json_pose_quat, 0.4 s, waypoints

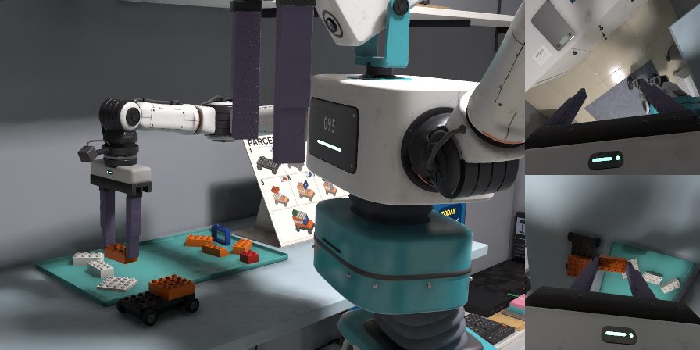R 444 -332 111, 1 -1 -100, 55 -83 2, 62. L 372 427 428, 0 0 -100, 0 -100 0, 128. Base. Camera 537 1010 507, -27 -95 -18, -96 27 2
{"right": {"position": [0.444, -0.332, 0.111], "rotation": [0.008, 0.957, 0.290, 0.003], "gripper": 0.062}, "left": {"position": [0.372, 0.427, 0.428], "rotation": [0.000, 1.000, 0.001, 0.000], "gripper": 0.128}, "base": [0.000, 0.000, 0.000]}

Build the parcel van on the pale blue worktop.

{"right": {"position": [0.399, -0.257, 0.095], "rotation": [0.000, 0.967, 0.254, 0.000], "gripper": 0.052}}
